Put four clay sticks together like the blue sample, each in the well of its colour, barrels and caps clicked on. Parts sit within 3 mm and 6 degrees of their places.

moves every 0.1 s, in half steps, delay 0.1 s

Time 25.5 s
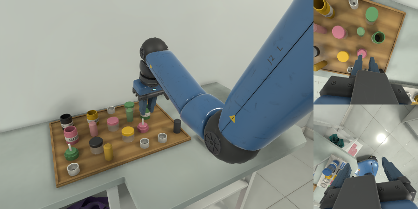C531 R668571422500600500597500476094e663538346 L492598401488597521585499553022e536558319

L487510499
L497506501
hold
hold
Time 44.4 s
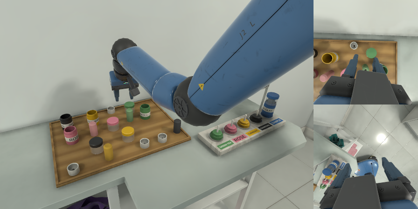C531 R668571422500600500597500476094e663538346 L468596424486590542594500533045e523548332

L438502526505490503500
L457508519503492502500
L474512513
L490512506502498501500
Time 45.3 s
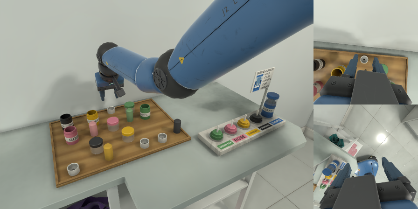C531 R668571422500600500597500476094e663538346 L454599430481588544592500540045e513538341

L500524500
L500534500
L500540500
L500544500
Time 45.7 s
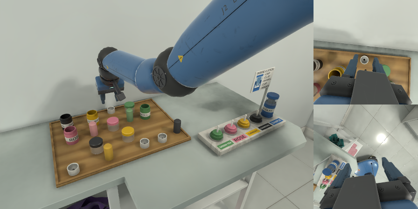C531 R668571422500600500597500476094e663538346 L454604430481588544592500540045e512537342

L500542500
L500530500
L500516500
L501506498
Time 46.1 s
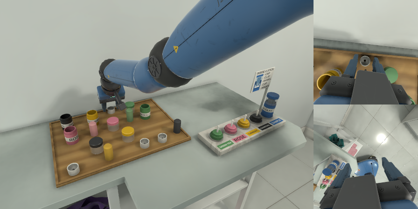C531 R668571422500600500597500476094e663538346 L454613431481588544592500540045e510533345

hold
hold
L500500500500500500482
L500500500
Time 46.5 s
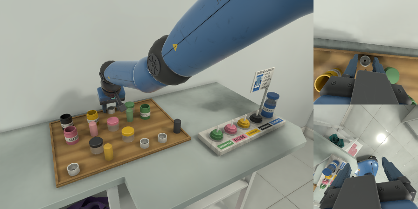C531 R668571422500600500597500476094e663538346 L454614430481588544592500540045e510532345

hold
hold
hold
hold
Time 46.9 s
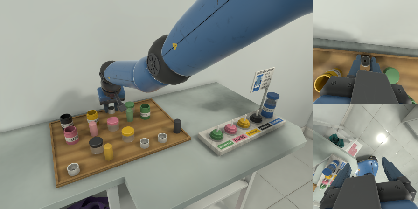C531 R668571422500600500597500476094e663538346 L454614431481588544592500540030e510532345

L500498500500500500496
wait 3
L498490499
L501478498
L506460497
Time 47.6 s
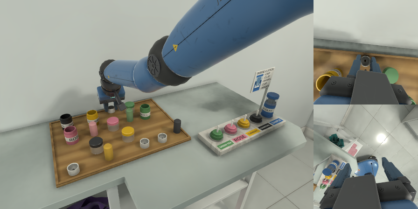C531 R668571422500600500597500476094e663538346 L454613431481588544592500540030e510533345

L514444492500502500500
L535438484500504500500
L557446473498506499500
L578462467498508499500
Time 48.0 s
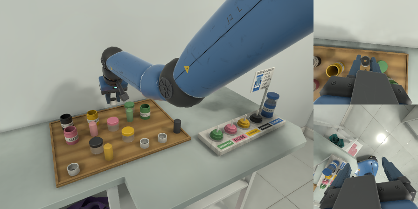C531 R668571422500600500597500476094e663538346 L462600427482588544593500537030e519544336

L591478463500510500500
L600490461500512500500
L605494464498512499500
L605496467498512499500
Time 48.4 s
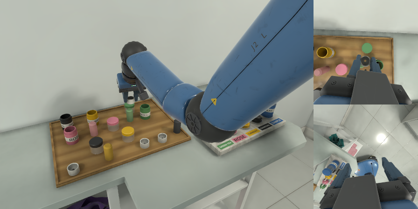C531 R668571422500600500597500476094e663538346 L483596419486588545595500530030e531555324

L606496470498512499500
L607496472498512499500
L608496475501512498500
L609496476501512498500
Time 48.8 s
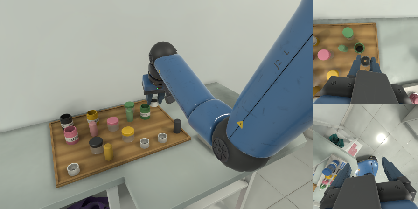C531 R668571422500600500597500476094e663538346 L506595412490588546598500522030e542560313

L609496481500512500500
L609496485498512499500
L609496488498512499500
L610494491500512500500
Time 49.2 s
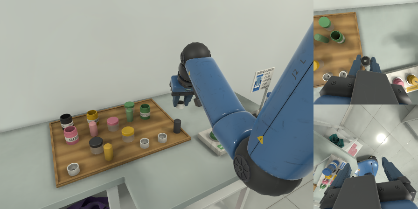C531 R668571422500600500597500476094e663538346 L527594409493588546599500514030e547562307

L611494493501512498500
L610494495501512498500
L609494500500512500500
L609494504500512500500
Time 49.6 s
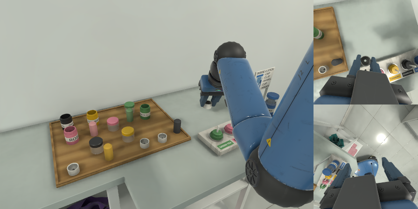C531 R668571422500600500597500476094e663538346 L554592407497588547600501504030e552562303

L608494506501512498500
L609494508501512498500
L610494511501512498500
L606494514501510498500
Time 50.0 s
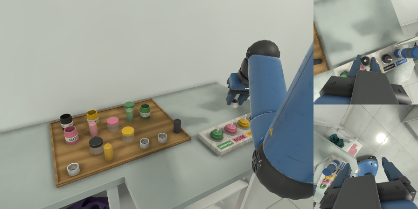C531 R668571422500600500597500476094e663538346 L578591409502588548600501496030e556562307

L598494516501510498500
L581502513500510500500
L561510511500508500500
L535518507
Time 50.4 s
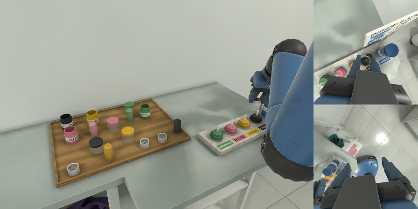C531 R668571422500600500597500476094e663538346 L596592412505588548599501489030e561560313

L515524502
L504520500
L500510500
L498502499
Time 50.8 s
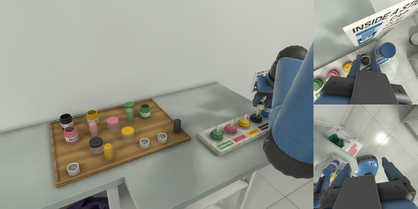C531 R668571422500600500597500476094e663538346 L598596412505588548599500489030e562560313

hold
L500500500
hold
L500500500
L499504497501500498500
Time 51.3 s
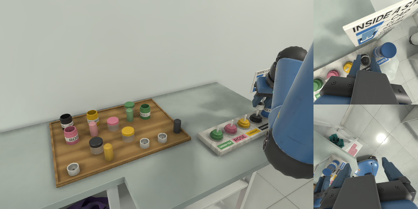C531 R668571422500600500597500476094e663538346 L598596412505588548599500489030e562560313

L499510497
L498516499
L500518500
L501520498
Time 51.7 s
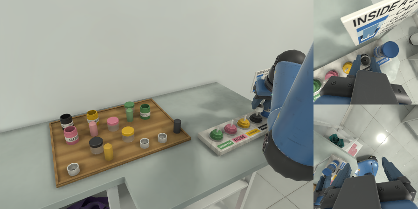C531 R668571422500600500597500476094e663538346 L598599412506588548599500489030e561560312

L501520498
L500520500
L498518499
L498512499
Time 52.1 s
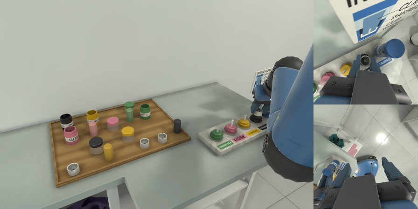C531 R668571422500600500597500476094e663538346 L598604412506587548599500489030e561560312

L501508498
L500504500
hold
hold
L500502500500500500512
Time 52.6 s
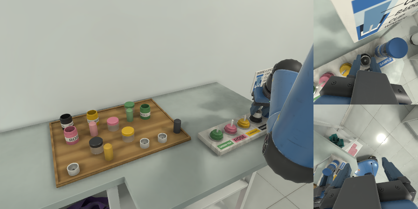C531 R668571422500600500597500476094e663538346 L598605412506587548599500489030e561560312

hold
hold
hold
hold
hold
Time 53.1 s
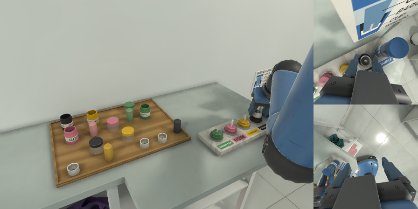C531 R668571422500600500597500476094e663538346 L598605412506587548599500489042e561560311

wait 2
L500488500
L498476499
L495460497
L490450494500498500500
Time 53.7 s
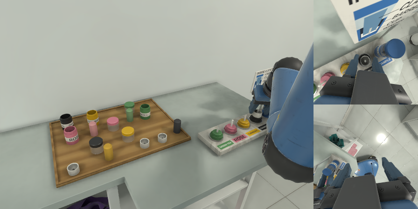C531 R668571422500600500597500476094e663538346 L598601412506587548599499489042e561560312

L474462489499494502500
L455480483497490501500
L432492474497484501500
L413498467497480501503
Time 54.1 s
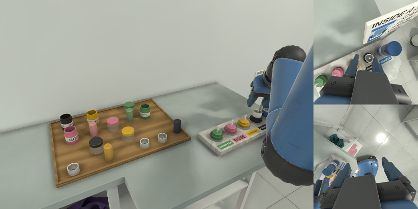C531 R668571422500600500597500476094e663538346 L592595410504588548600500493042e559561310

L400502462495478501500
L394502459495476501500
L393502458495476501500
L394502456495474501500
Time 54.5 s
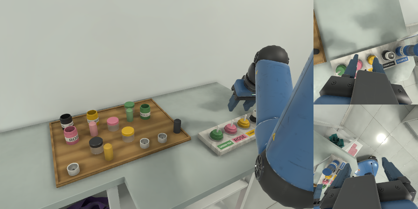C531 R668571422500600500597500476094e663538346 L568595401495590544599500511045e553563298

L394502456495474501500
L393502458496476500500
L393502458494476499500
L393502458494476499500
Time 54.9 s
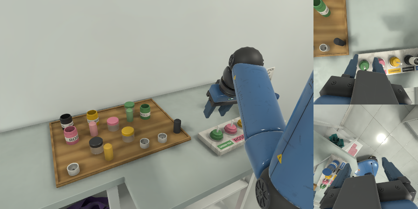C531 R668571422500600500597500476094e663538346 L548595392488591540596500527045e551563292

L393502458496474500500
L393502458496474500500
L393502458496476500500
L393502458494476499500
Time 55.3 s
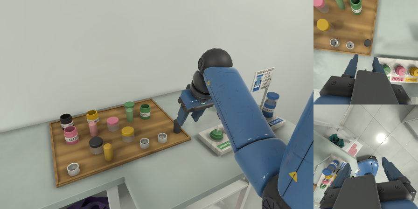C531 R668571422500600500597500476094e663538346 L521595382483593533588500547045e552563289

L393502458494476499500
L393502458496476500500
L393502458497474498500
L393502458495474497500
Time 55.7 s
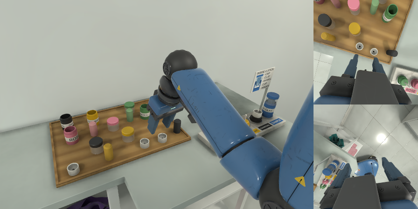C531 R668571422500600500597500476094e663538346 L498596373479594526579500562045e550563292

L393500458495476497500
L393500458497476498500
L393502458497476498500
L393502458497476498500
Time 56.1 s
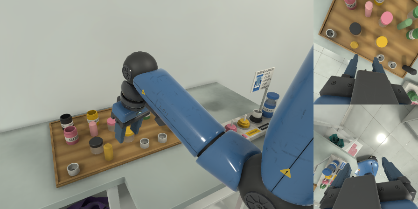C531 R668571422500600500597500476094e663538346 L478596364478595520568500574045e544563297

L394500459497476498500
L401500460498476496500
L414502465498480496500
L430504473498484499500
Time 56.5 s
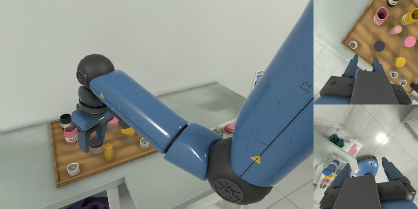C531 R668571422500600500597500476094e663538346 L453597354478597514552499586045e529560304

L451510480498488499500
L469514486498492499500
L485512494
L494508499
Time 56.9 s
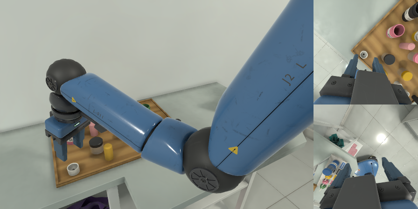C531 R668571422500600500597500476094e663538346 L443600350479597511545500589045e524558305

hold
hold
hold
L500512500
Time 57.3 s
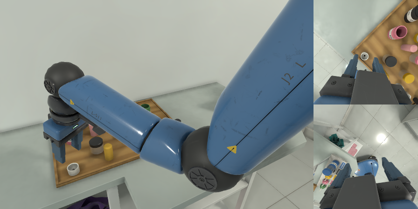C531 R668571422500600500597500476094e663538346 L443600351478597511545500589045e524558305

L498524499
L498534499
L498542499
L500544500
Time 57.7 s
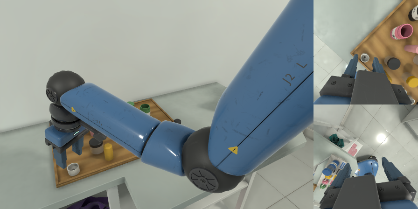C531 R668571422500600500597500476094e663538346 L442606350478597511545500589045e524558305

L501542498
L501530498
L500518500
hold
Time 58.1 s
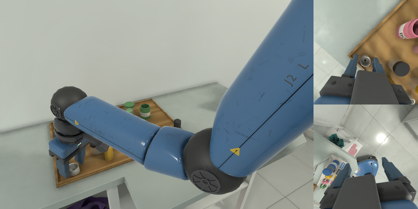C531 R668571422500600500597500476094e663538346 L442615350478597511545500589045e525558305

hold
L500498500502500501482
hold
hold
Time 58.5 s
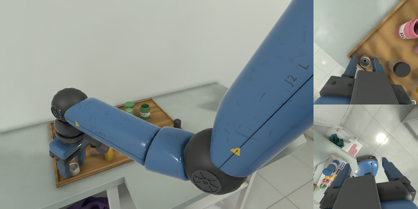C531 R668571422500600500597500476094e663538346 L442615350478597512545500589045e525558305

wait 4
L500500500500500500496
hold
hold
L500490500
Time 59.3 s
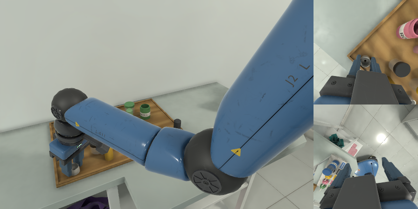C531 R668571422500600500597500476094e663538346 L442615350478597512545500589030e525558305

L503478499
L506458501500502500500
L515442506500504500500
L538438515498510499500
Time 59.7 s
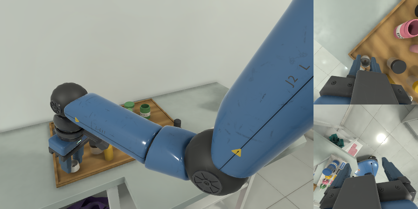C531 R668571422500600500597500476094e663538346 L443610351478597512545500589030e526559304

L561446522498518499500
L579462531500524500500
L590480537500526500500
L599490540500528500500
